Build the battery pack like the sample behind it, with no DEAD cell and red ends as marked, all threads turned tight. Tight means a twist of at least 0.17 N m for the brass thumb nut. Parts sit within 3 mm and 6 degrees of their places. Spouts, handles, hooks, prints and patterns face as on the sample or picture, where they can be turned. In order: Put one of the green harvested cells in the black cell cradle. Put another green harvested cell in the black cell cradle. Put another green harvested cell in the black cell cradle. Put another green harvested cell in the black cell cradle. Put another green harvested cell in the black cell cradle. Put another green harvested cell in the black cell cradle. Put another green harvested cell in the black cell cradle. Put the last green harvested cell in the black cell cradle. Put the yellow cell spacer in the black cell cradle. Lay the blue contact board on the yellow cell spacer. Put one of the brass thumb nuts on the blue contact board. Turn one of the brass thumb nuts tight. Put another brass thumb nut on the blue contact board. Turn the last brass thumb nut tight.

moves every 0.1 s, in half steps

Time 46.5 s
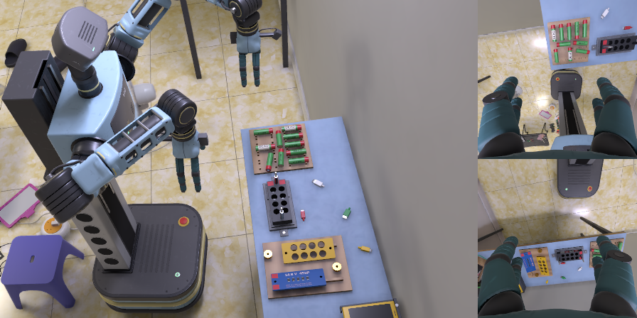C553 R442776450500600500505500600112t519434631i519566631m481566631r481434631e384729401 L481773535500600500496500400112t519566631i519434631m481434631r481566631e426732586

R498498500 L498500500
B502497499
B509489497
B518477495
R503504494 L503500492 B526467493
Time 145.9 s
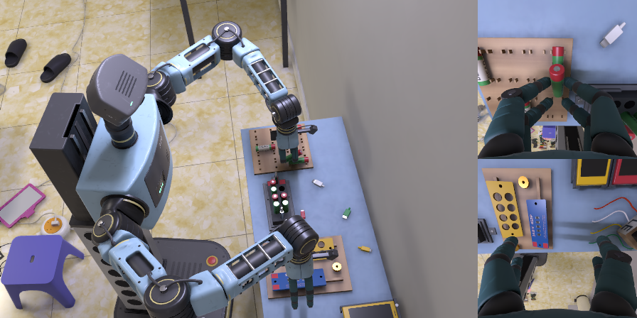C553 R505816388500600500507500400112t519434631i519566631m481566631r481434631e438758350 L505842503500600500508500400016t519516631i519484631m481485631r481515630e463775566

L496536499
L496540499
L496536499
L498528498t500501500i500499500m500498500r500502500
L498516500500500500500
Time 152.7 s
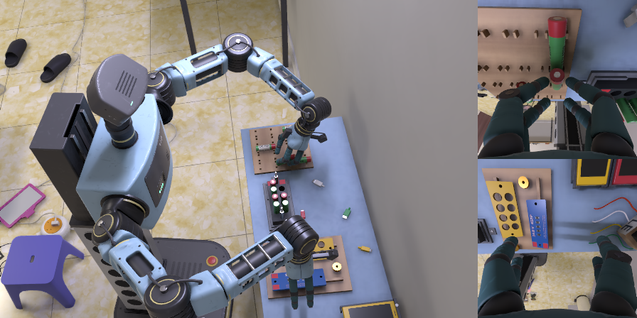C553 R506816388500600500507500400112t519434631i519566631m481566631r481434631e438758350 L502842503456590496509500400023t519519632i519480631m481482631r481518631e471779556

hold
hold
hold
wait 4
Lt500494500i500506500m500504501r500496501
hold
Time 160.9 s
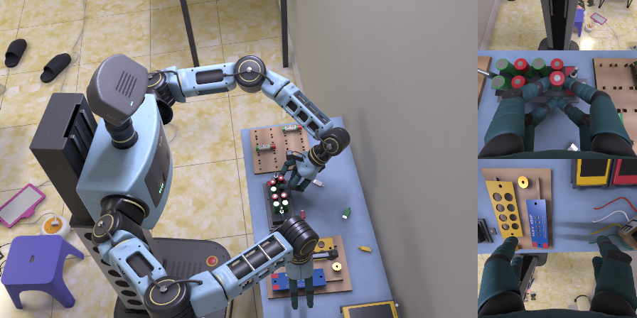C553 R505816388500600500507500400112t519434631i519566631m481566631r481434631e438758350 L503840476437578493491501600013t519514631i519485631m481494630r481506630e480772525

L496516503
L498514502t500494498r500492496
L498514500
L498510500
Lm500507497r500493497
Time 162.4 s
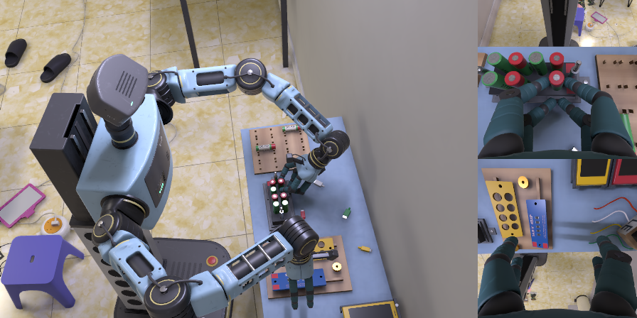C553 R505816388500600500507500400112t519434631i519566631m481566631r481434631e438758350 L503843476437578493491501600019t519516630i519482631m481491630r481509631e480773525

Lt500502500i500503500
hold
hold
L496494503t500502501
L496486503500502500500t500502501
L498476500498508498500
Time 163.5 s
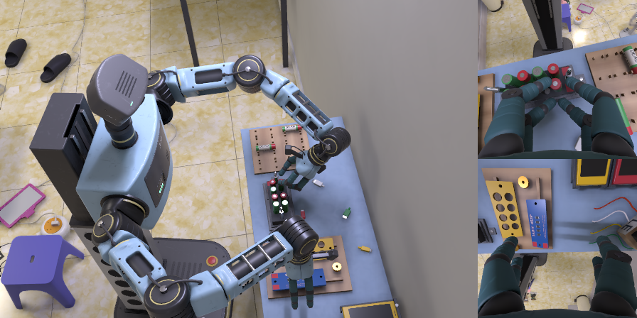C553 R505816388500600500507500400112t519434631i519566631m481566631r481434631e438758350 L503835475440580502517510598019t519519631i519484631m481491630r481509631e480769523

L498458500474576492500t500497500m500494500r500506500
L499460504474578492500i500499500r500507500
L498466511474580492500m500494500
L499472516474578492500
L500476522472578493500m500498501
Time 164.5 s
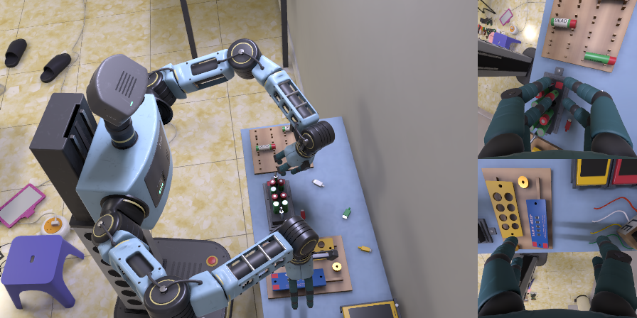C553 R505816388500600500507500400112t519434631i519566631m481566631r481434631e438758350 L504826483466591524592528526017t519516631i519483631m481484631r481516631e478760529

L497504537472578493500
L497508537472578493500
L497512537474580491500
L495514538474580491500
L495516540474578491500
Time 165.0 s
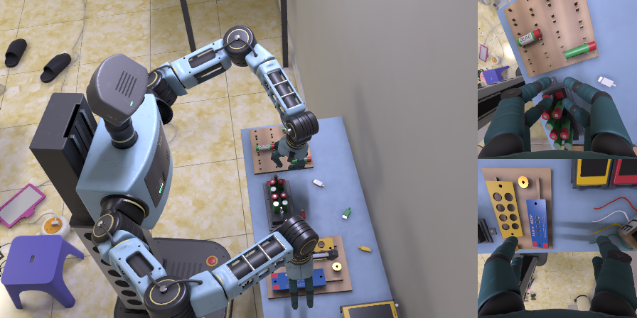C553 R505816388500600500507500400112t519434631i519566631m481566631r481434631e438758350 L504829490483596521593523471017t519516631i519483631m481484631r481516631e475759541

L495518540472578493500
L497520539472578493500
L497522539472580493500
L497524539474580492500e464516568
L497526539476580492500e463520564
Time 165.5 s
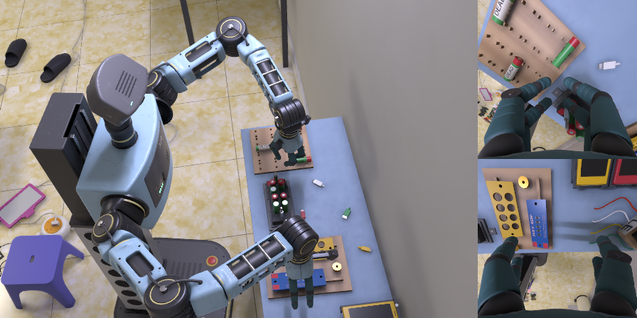C553 R505816388500600500507500400112t519434631i519566631m481566631r481434631e438758350 L504833497496600508565509425017t519516631i519483631m481484631r481516631e469762556

L499530537481580495500
L498532533485580497500
L499532529489576498500
L498530525494568499500
L499522516498552498500
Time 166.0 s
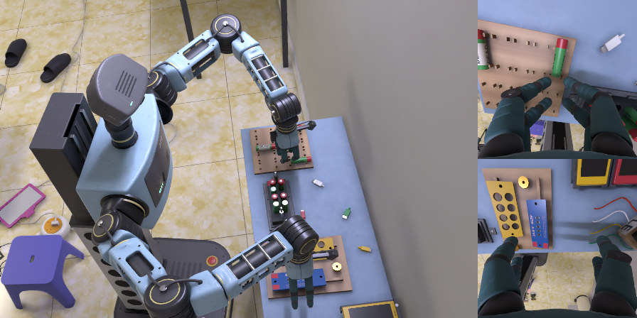C553 R505816388500600500507500400112t519434631i519566631m481566631r481434631e438758350 L504839503499600500520500402017t519516631i519483631m481484631r481516631e463767565

L498516513500538500500
L499510506500522500500
hold
hold
hold
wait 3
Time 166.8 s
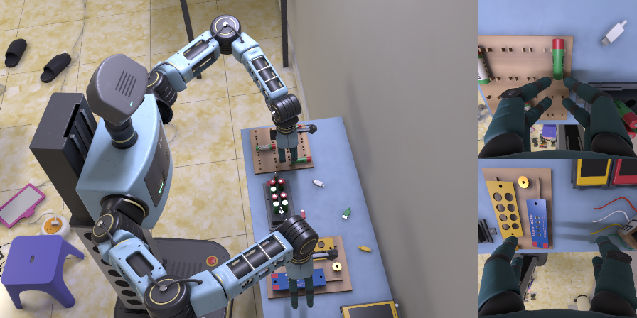C553 R505816388500600500507500400112t519434631i519566631m481566631r481434631e438758350 L504841504499600500508500400017t519516631i519483631m481484631r481516631e463768565

hold
hold
L498498498
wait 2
L498512498
L498524498
L498536498498502498500
L498540498
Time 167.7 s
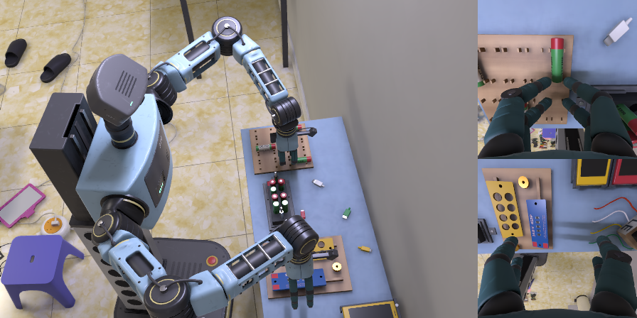C553 R505816388500600500507500400112t519434631i519566631m481566631r481434631e438758350 L504845503500600500507500400017t519516631i519483631m481484631r481516631e463769565

L498536500
L498526500500500500500
L498514500
hold
hold
L498504500
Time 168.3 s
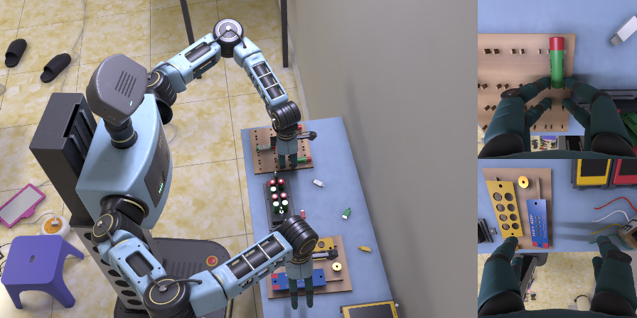C553 R505816388500600500507500400112t519434631i519566631m481566631r481434631e438758350 L504848503500600500507500400017t519516631i519483631m481484631r481516631e464771565

Lt499500500
hold
Lt500495500i500505500m500505500r500496501
hold
Lt501500500i500501500
Lt500501500m500506500r500495500
Lm500505500r500494500
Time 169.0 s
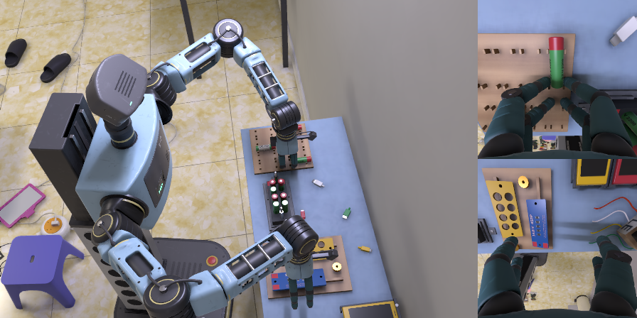C553 R505816388500600500507500400112t519434631i519566631m481566631r481434631e438758351 L504848503500600500507500400016t519516631i519483631m481489631r481512631e464771565

Lm500505500
Lm500505500r500494500
Lt500496499i500506498m500505498r500495498
Lt500489495i500517493m500514492r500485492
Lt500482492i500526487m500523485r500476485
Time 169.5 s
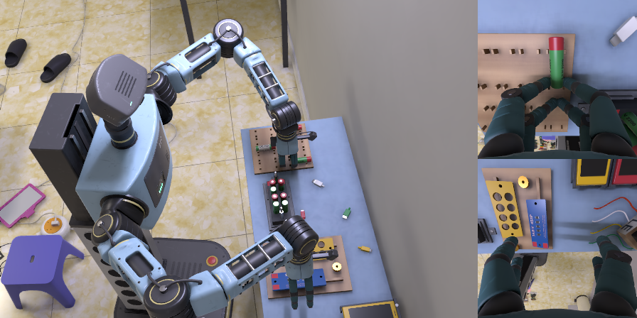C553 R505816388500600500507500400112t519434631i519566631m481566631r481434631e438758350 L504849503500600500507500400014t519514631i519484631m481494631r481507631e464771565

Lt500481491i500528485m500525483r500474483
L498498500t500483492m500524485r500475484
L498490498i500527486
L498472498500496500500
L497452496500488500500e496478501
L497428494500474500500e496470499
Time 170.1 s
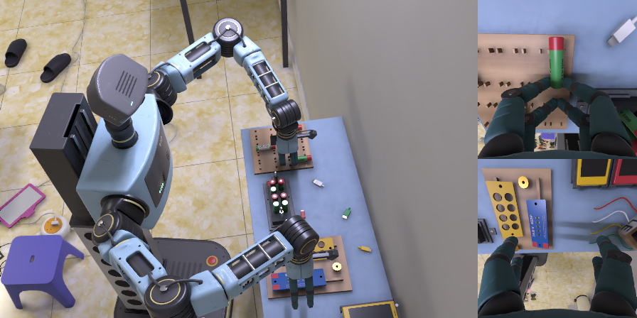C553 R506816388500600500507500400112t519434631i519566631m481566631r481434631e438758350 L504846503500600500509500400012t519513630i519485630m481496630r481506630e464770565

L498408490500462502500e495462497
L499388484497450507500e497462494
L500376478493446516500e500458488
L499366472485450529500
L498364468477460541500
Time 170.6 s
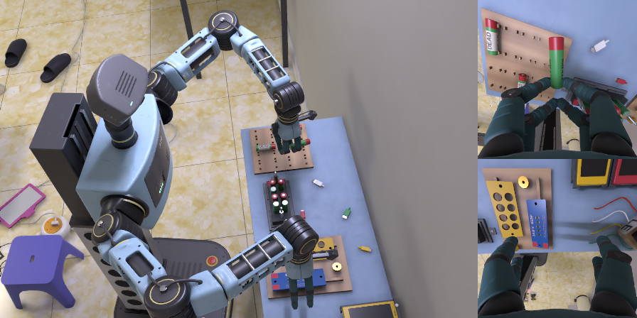C553 R505816388500600500507500400112t519434631i519566631m481566631r481434631e438758350 L504825500494600496539499408012t519513630i519485630m481496630r481506630e463762564

L497364460467472553500
L494368454460480560500
L492378443455486565500
L490394433453490567500
L488424421452490570500
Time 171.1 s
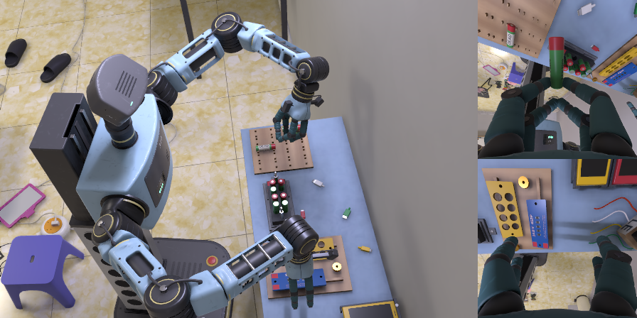C553 R505816388500600500507500400112t519434631i519566631m481566631r481434631e438758350 L503800490460587470554495416012t519513630i519485630m481496630r481506630e467760557

L486456413452490570500
L487500415450490570500
L488540423449490568500
L491578439449488568500e530602462
L496604454451488568500
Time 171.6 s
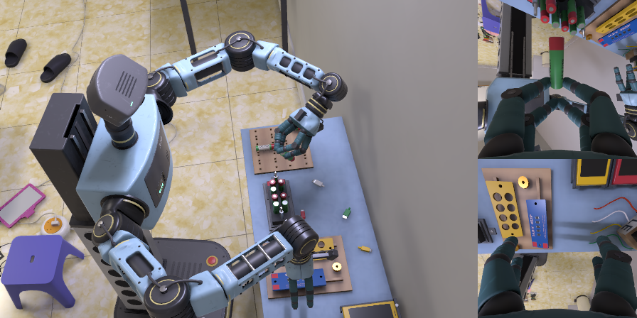C553 R505816388500600500507500400112t519434631i519566631m481566631r481434631e438758350 L500799474431547445561495421012t519513630i519485630m481496630r481506630e474772548

L499620472457488563500
L499622484461490556500
L499610494469490544500
L498592498477494533500
L498566500487496519500
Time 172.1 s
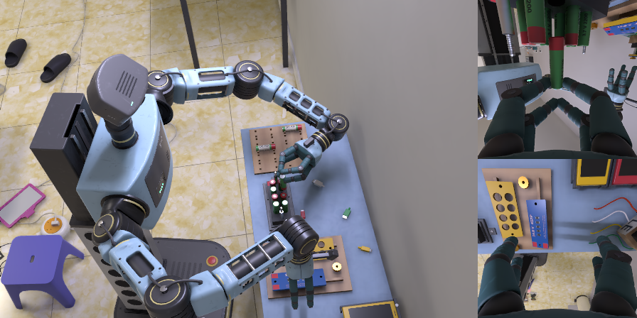C553 R506816388500600500507500400112t519434631i519566631m481566631r481434631e438758350 L500818470425507434566499425012t519513630i519485630m481496630r481506630e476794540

L496542499494498509500
hold
L496508501
hold
hold
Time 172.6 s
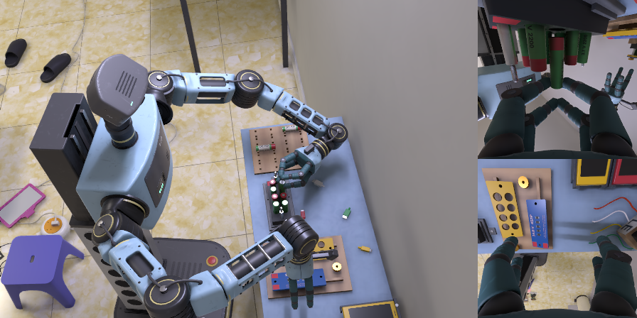C553 R505816388500600500507500400112t519434631i519566631m481566631r481434631e438758350 L500825470426499433567500426012t519513630i519485630m481496630r481506630e475798537

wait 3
L498500500499500496500t500487494i500523489m500519488r500480488
L496504501499500492500t500489496i500519492m500516491r500484491
L496508501499500492500t500491497i500516494m500513493r500486493
L496512501499500494500t500492497i500515495m500511494r500488494
L496514501501500494500t500493498i500513496m500509496r500490495
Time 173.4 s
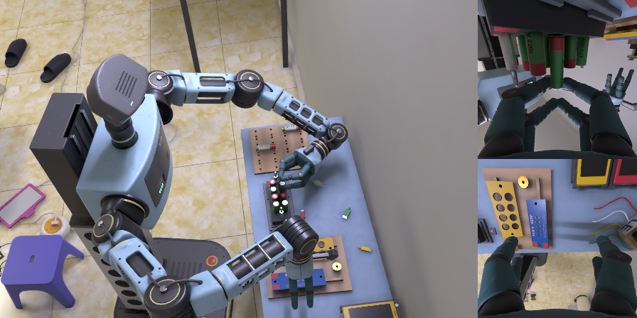C553 R505816388500600500507500400112t519434631i519566631m481566631r481434631e438758350 L500826470426502433567497426013t519514630i519485631m481495630r481506630e475798537

L496514501505500493500i500512496
L496510499512500486500t500494498m500508496r500491496
L498498500498500502500i500511496r500492496
L498494502495500505500
L498494502
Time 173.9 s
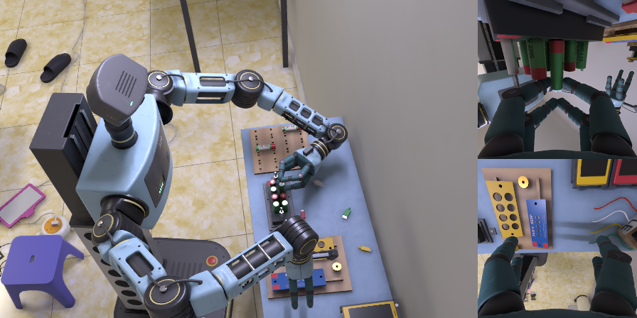C553 R506816388500600500507500400112t519434631i519566631m481566631r481434631e438758350 L500827470426503433567497426013t519514631i519484631m481495630r481506630e475798537

hold
hold
hold
L498496500
L498492500
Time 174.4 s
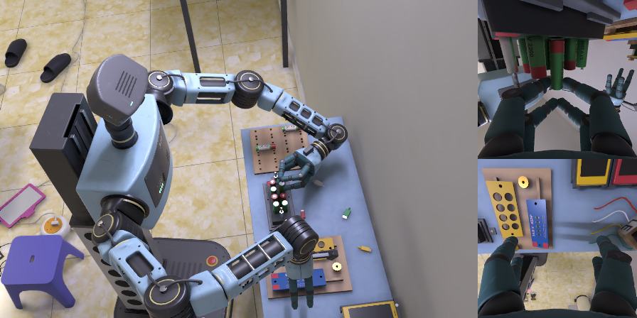C553 R505816388500600500507500400112t519434631i519566631m481566631r481434631e438758350 L500827470426502433567497426013t519514631i519484631m481495630r481506630e475798536

L498490500
L496490501t500495498m500507497
hold
hold
Li500510496
hold
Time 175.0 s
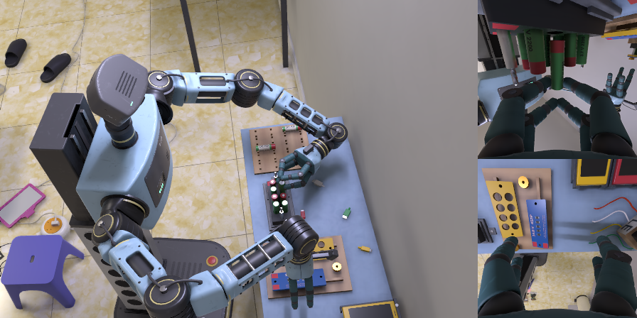C553 R505816388500600500507500400112t519434631i519566631m481566631r481434631e438758350 L500826470426502433567497426013t519514631i519485631m481494630r481506630e475798537

hold
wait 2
L498500502
L498502502502500498500
L499506504504500497500
L498508502
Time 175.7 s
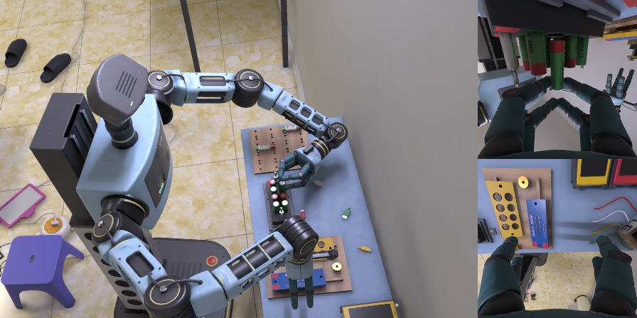C553 R505816388500600500507500400112t519434631i519566631m481566631r481434631e438758350 L500826470426503433567497426013t519515631i519485631m481494630r481506630e475798537

L498510502505500495500
L496510501508500490500
L494508499515500483500
L491506497524500473500
L498498500498500502500
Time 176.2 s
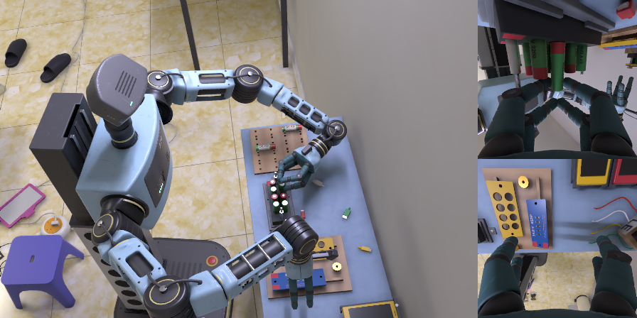C553 R505816388500600500507500400112t519434631i519566631m481566631r481434631e438758350 L500828470427516434567497426013t518514631i519485631m481494630r481506630e475795539

hold
hold
hold
hold
hold
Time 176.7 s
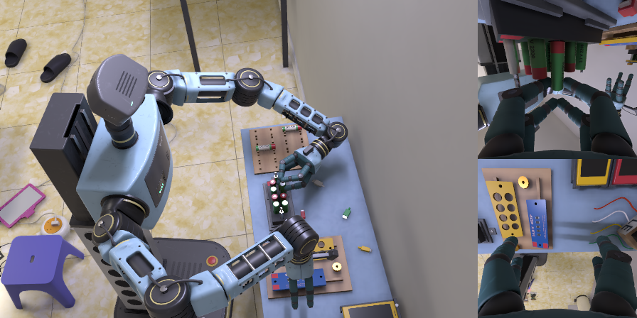C553 R505816388500600500507500400112t519434631i519566631m481566631r481434631e438758350 L500828470426508433567497426013t519515631i519485631m481494630r481506630e475797538

L496496501
L498494502
L498492502
L496490503
L496492501
hold
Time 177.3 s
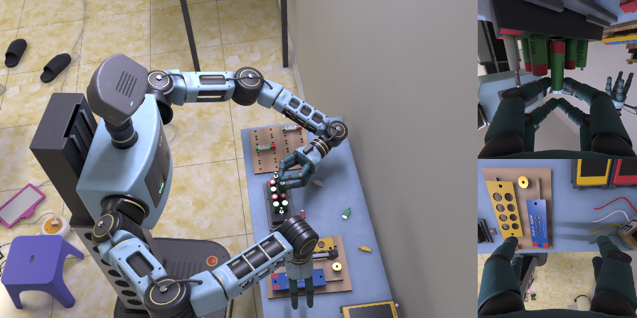C553 R505816388500600500507500400112t519434631i519566631m481566631r481434631e438758350 L500826470426508433567497426013t519515631i519485631m481494630r481506630e475796538

hold
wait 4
L498500500498500502500
L498504500499500506500
L498508500501500504500
L496512501506500499500
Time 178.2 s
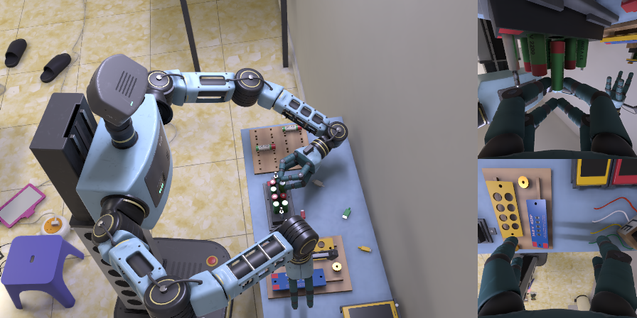C553 R505816388500600500507500400112t519434631i519566631m481566631r481434631e438758350 L500827470426506433567498426013t519515631i519485631m481494630r481506630e475797537

L494512499512500488500
L493508497520500478500
L496498501500500500500
L501500504497500505500
hold
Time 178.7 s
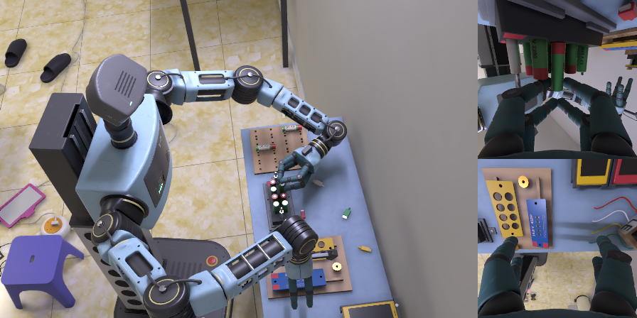C553 R505816388500600500507500400112t519434631i519566631m481566631r481434631e438758350 L500828470426513434567499426013t518514631i519485631m481494630r481506630e475796538

hold
hold
hold
L498498502502500498500
L498496502
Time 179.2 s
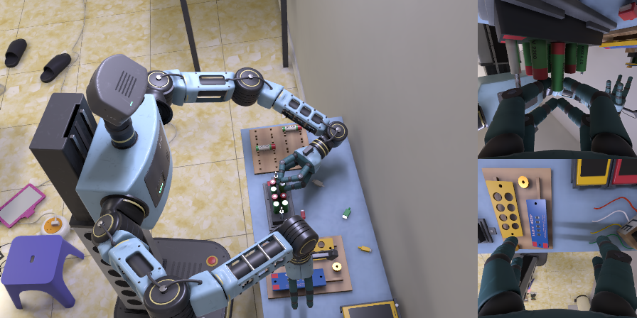C553 R505816388500600500507500400112t519434631i519566631m481566631r481434631e438758350 L500828470426510433567499426013t518515631i519485631m481494630r481506630e475797538

L498492502
L498492500
L498492500
hold
hold
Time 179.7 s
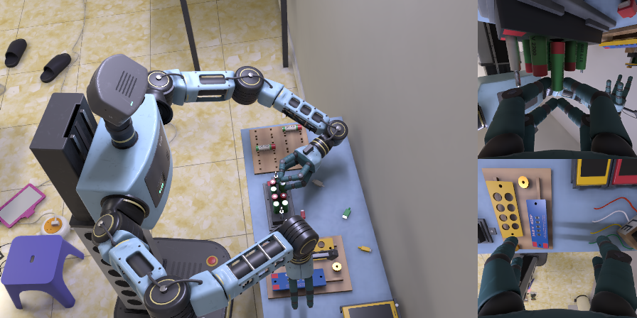C553 R505816388500600500507500400112t519434631i519566631m481566631r481434631e438758350 L500827470426511434567499426013t519514631i519485631m481494630r481506630e476796538

hold
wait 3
L496498501498500502500
L496500501496500509500
L496502501494500511500
L496504499
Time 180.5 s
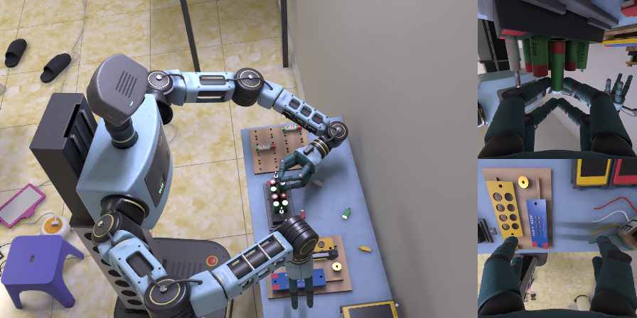C553 R505816388500600500507500400112t519434631i519566631m481566631r481434631e438758350 L500827470426507433567500426013t519514631i519485631m481494630r481506630e475797537

L496506499
L496510501500500500500
L496510501505500493500
L494508499512500488500
L494504499514500485500
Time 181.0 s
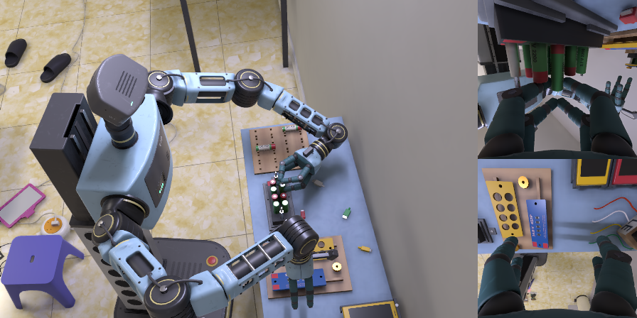C553 R505816388500600500507500400112t519434631i519566631m481566631r481434631e438758350 L500829470426510434567500426013t519514631i519485631m481494630r481506630e475797537

L494502501510500488500
hold
L498500502498500502500
hold
hold
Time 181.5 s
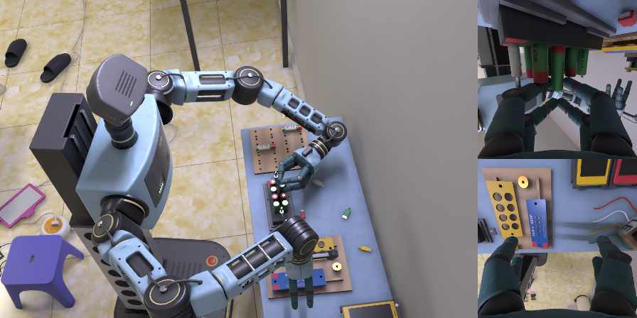C553 R505816388500600500507500400112t519434631i519566631m481566631r481434631e438758350 L500829470426513434567501426013t519515631i519485631m481494630r481506630e475796538

hold
hold
hold
L498498500t500497499i500506498m500504498r500495498
Lt500499500i500501500m500501500r500499500
Lt500502500i500498500m500498500r500502500
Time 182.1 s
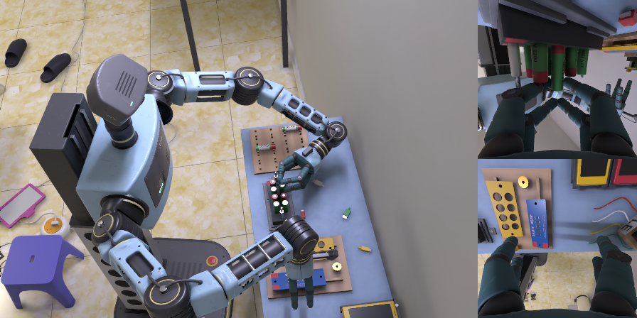C553 R505816388500600500507500400112t519434631i519566631m481566631r481434631e438758350 L500829470426513434567501426014t519515631i519485631m481494630r481507630e475796538

Lt500503500i500496500m500497500r500504500
hold
Li500498500
Lt500499500r500501500
Lt500498500
R498500502t500506500i500494500m500494500r500506500 Li500498500
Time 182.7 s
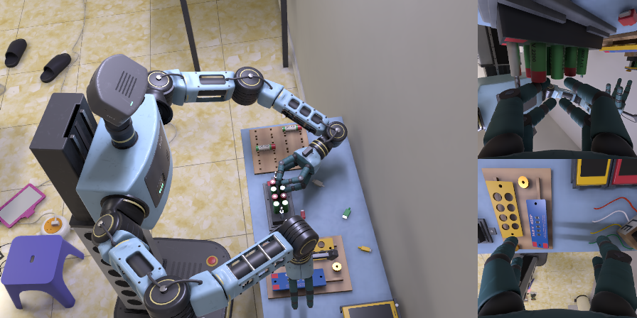C553 R505816388500600500507500400112t519434631i519566631m481566631r481434631e438758350 L500829470426513434567501426018t519517631i519482631m481491630r481510630e475796538

R500506512502500500500t500512500i500488500m500488500r500512500 L498492502
R505516528506500501500t500512500 L497486505500500498500
R512532555510500500500t500511500i500489500m500489500r500511500 L497476515505500493500
R521548582516500501500t500511500i500489500m500489500r500511500 L493470530512500486500i500502500m500493500r500505500
R528562607520500500500t500511500i500489500m500489500r500511500 L492466556521500472500t500501500i500503500r500506500
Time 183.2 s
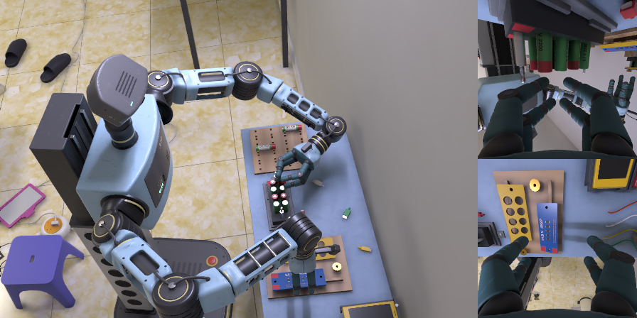C553 R508821396499600506507506400082t519452631i519550632m481550632r481450632e442759353 L500826472427518434567500426019t519516631i519481631m481489630r481512630e475794541

R531572624524500500500t500511500i500489500m500489500r500511500 L488466581531502460500
R529574627524500500500t500502500i500496500m500496500r500504500 L484468604541502448500m500496500
R528570619524500500500t500514499i500479498m500479498r500521498e554538553 L483472617550504440500
R522556596520500500500t500502500i500496500m500496500r500504500e543534545 L480474626553504435500
R515542569516500499500t500512498i500483498m500483498r500517498e533524537 L481476628555504433500m500499500
